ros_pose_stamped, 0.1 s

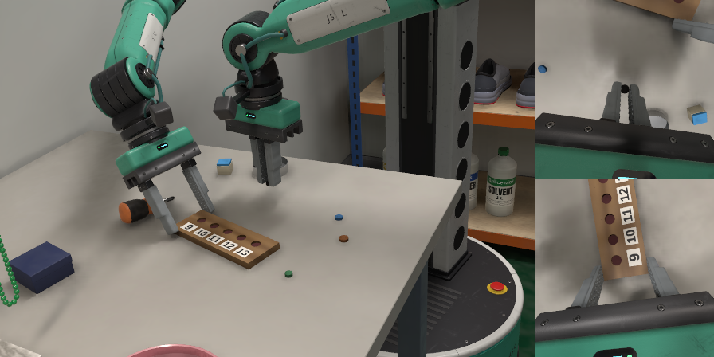R 680 15 17, 3 50 -87, 100 -8 -1, 59. L 559 72 42, 1 1 -100, 0 -100 -1, 11. Camera 1193 647 463, -66 -60 -45, -63 77 -10
right_pose: {position: {x: 0.6800, y: 0.0149, z: 0.0169}, orientation: {x: -0.710, y: -0.656, z: -0.185, w: 0.179}}
right_gripper: {position: 0.0593}
left_pose: {position: {x: 0.5585, y: 0.0723, z: 0.0417}, orientation: {x: -1.000, y: -0.001, z: -0.003, w: 0.004}}
left_gripper: {position: 0.0111}

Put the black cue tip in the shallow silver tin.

right_pose: {position: {x: 0.6799, y: 0.0151, z: 0.0171}, orientation: {x: -0.710, y: -0.656, z: -0.186, w: 0.179}}
right_gripper: {position: 0.0494}
left_pose: {position: {x: 0.5173, y: 0.0387, z: 0.0408}, orientation: {x: -1.000, y: -0.001, z: -0.002, w: 0.004}}
left_gripper: {position: 0.0084}
